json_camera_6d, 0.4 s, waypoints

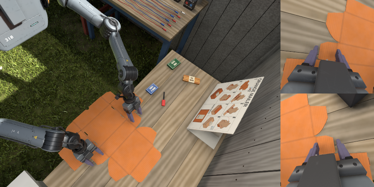R -230 336 922, 38 62 68, -66 70 -27, 60. L -26 133 1046, 24 78 58, -63 58 -52, 60. Base. Camera 1025, 10 -45 -89
{"right": {"position": [-0.230, 0.336, 0.922], "rotation": [0.647, 0.344, -0.680, -0.658, 0.702, -0.271], "gripper": 0.060}, "left": {"position": [-0.026, 0.133, 1.046], "rotation": [0.742, 0.243, -0.625, -0.628, 0.580, -0.520], "gripper": 0.060}, "base": [0.000, 0.000, 0.000]}

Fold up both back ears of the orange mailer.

{"right": {"position": [-0.227, 0.336, 0.936], "rotation": [0.647, 0.344, -0.680, -0.658, 0.702, -0.271], "gripper": 0.060}, "left": {"position": [-0.031, 0.141, 1.053], "rotation": [0.742, 0.242, -0.625, -0.627, 0.579, -0.520], "gripper": 0.060}, "base": [0.000, 0.000, 0.000]}
